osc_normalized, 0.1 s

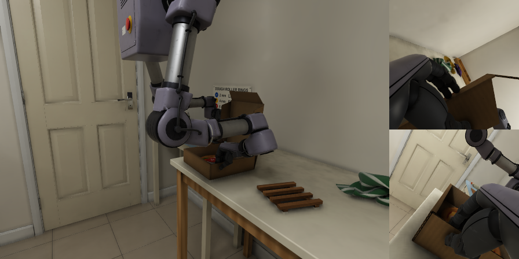R 225 -100 52, -9 40 -91, -3 91 41, 0, tips 15 40 123, 21 53 125, 5 52 125, -11 52 122, -30 56 109. L 426 118 214, -60 -79 10, -78 61 14, 46, tips 15 -16 124, 23 -77 125, 5 -77 125, -13 -77 122, -34 -77 110. Base. Camera -250 -736 370, 48 85 -22, 87 -49 2

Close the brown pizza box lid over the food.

[0.004, -0.004, 0.000, 0.000, 0.000, 0.000, 1.00, 0.000, 0.000, 0.000, 0.000, 0.000, 0.000, 0.000, 0.000, 0.000, 0.000, 0.000, 0.000, 0.000, 0.000, 0.000, -0.043, -0.004, 0.001, -0.005, -0.066, 0.001, 0.06, 0.000, 0.000, 0.000, 0.000, 0.000, 0.000, 0.000, 0.000, 0.000, 0.000, 0.000, 0.000, 0.000, 0.000, 0.000, 0.000, 0.000, 0.000]
